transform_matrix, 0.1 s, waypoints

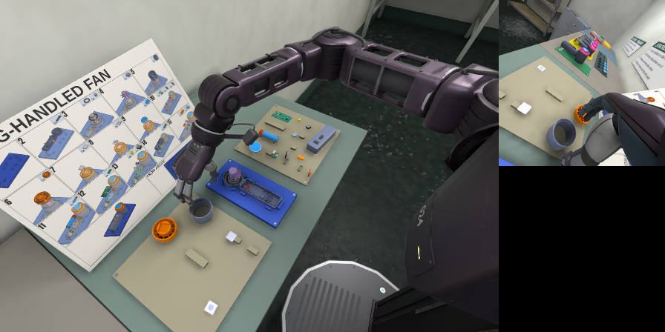R 504 10 92, -1 0 -100, 29 96 -1, 59, tips 13 5 105, 20 77 106, 5 76 105, -8 34 55, -18 33 50. Base. Camera 278 238 561, 27 -55 -79, -91 -42 -2
matrix: -0.957 0.290 -0.005 0.504 0.290 0.957 -0.004 0.010 0.004 -0.005 -1.000 0.092; gripper: 0.059; thumb: 0.013 0.005 0.105; index: 0.020 0.077 0.106; middle: 0.005 0.076 0.105; ring: -0.008 0.034 0.055; little: -0.018 0.033 0.050
base: 0.000 0.000 0.000

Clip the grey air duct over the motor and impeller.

matrix: -0.957 0.291 -0.001 0.507 0.291 0.957 -0.001 0.029 0.001 -0.002 -1.000 0.084; gripper: 0.062; thumb: 0.013 0.002 0.105; middle: 0.006 0.077 0.105; ring: -0.008 0.035 0.055
